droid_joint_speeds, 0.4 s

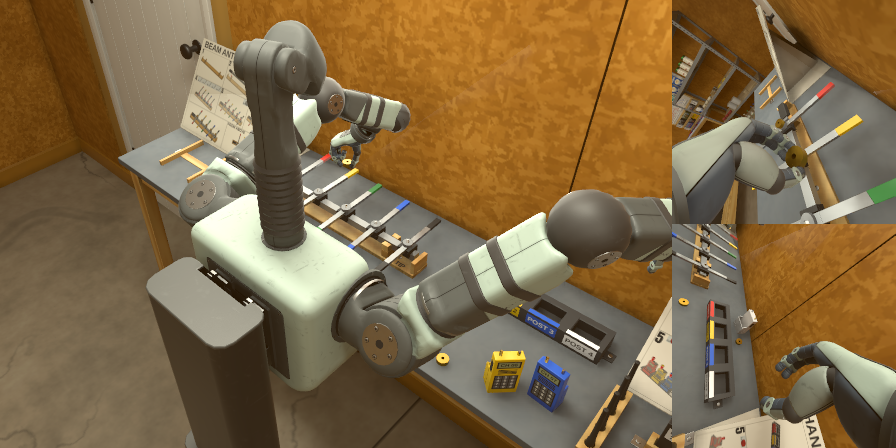R joints 156 32 -21 81 -28 -49 -52, 526 -401 314, 1 0 -100, 76 65 0, 35, tips 12 15 104, 20 63 105, 6 63 105, -9 34 55. L joints 117 0 11 64 70 -42 55, 556 334 160, 0 0 -100, 25 -97 0, 19, tips 13 -23 104, 20 -56 105, 6 -52 105, -8 -34 53. Torso joints 781. Base. Camera -374 -527 1031, 55 53 -65, 69 -73 -2

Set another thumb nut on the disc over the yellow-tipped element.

[0.00, 0.00, 0.00, 0.00, 0.00, 0.00, 0.00, 0.57, 0.000, 0.000, 0.000, 0.000, 0.000, 0.000, 0.000, 0.000, 0.000, 0.000, 0.000, 0.000, -0.52, -0.08, -0.84, -0.65, 0.05, -1.37, 0.66, 0.96, 0.000, -0.008, -0.001, 0.000, 0.000, 0.000, -0.003, 0.002, 0.000, 0.000, -0.003, -0.006, -0.001, 0.000, 0.000, 0.000]
